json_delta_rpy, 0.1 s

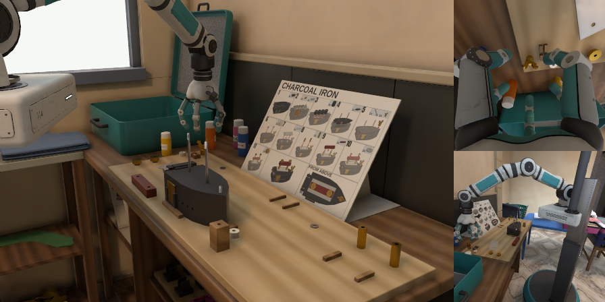R 457 584 117, -2 8 -100, -79 62 6, 89, tips 0 -58 147, 47 -16 147, 29 40 146, -29 41 147, -47 -15 147. Base. Camera 398 -746 428, 10 95 -29, 99 -10 -1

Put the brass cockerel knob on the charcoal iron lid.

{"arm": {"position": {"x": 0.3, "y": -0.5, "z": -2.3}, "rotation": {"roll": 0.4, "pitch": 0.1, "yaw": 0.1}, "grip": 0.44, "thumb": {"thumb_x": 0.0, "thumb_y": 3.8, "thumb_z": 0.0}, "index": {"index_x": -3.2, "index_y": 1.8, "index_z": 0.0}, "middle": {"middle_x": -2.1, "middle_y": -3.6, "middle_z": 0.0}, "ring": {"ring_x": 2.0, "ring_y": -2.8, "ring_z": 0.0}, "little": {"little_x": 3.2, "little_y": 1.2, "little_z": 0.0}}}
